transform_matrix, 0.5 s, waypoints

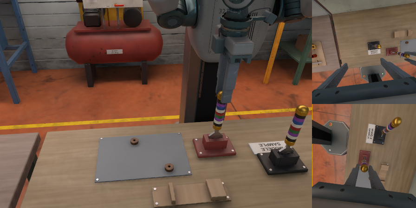R 488 -164 957, 0 0 -100, 100 -2 0, 35. L 533 113 1103, 0 0 -100, 0 -100 0, 128. Camera 1049 -417 1333, -81 10 -57, 13 99 0
right matrix: 0.019 1.000 0.001 0.488 1.000 -0.019 0.003 -0.164 0.003 0.001 -1.000 0.957; gripper: 0.035
left matrix: 1.000 0.000 -0.002 0.533 0.000 -1.000 0.000 0.113 -0.002 0.000 -1.000 1.103; gripper: 0.128

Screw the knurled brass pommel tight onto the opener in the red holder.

right matrix: -0.908 0.419 0.003 0.489 0.419 0.908 0.007 -0.166 0.000 0.008 -1.000 0.958
left matrix: 1.000 0.000 -0.001 0.534 0.000 -1.000 0.001 0.111 -0.001 -0.001 -1.000 1.102
